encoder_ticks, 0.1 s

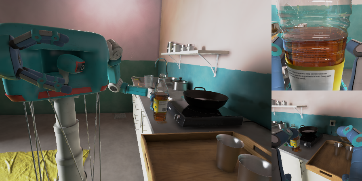R joints 35 34 -18 111 110 -52 91, 455 -47 360, 6 100 0, 71 -4 -70, 118, tips 0 -49 122, 53 0 123, 0 83 118, -83 0 118. L joints -34 19 35 105 -53 67 -140, 277 470 109, 86 -51 -1, -36 -62 70, 100, tips 0 54 123, 60 0 124, 0 -58 123, -55 0 123. Torso joints 593. Camera 809 -103 367, -78 58 -24, 59 81 2
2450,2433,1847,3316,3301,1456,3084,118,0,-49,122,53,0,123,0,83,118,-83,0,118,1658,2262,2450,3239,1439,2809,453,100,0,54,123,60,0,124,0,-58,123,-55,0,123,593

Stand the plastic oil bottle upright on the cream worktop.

2449,2434,1848,3316,3302,1456,3084,119,0,-49,122,53,0,123,0,83,118,-83,0,119,1659,2260,2448,3232,1439,2813,446,85,0,47,124,46,0,126,0,-41,124,-39,0,123,593
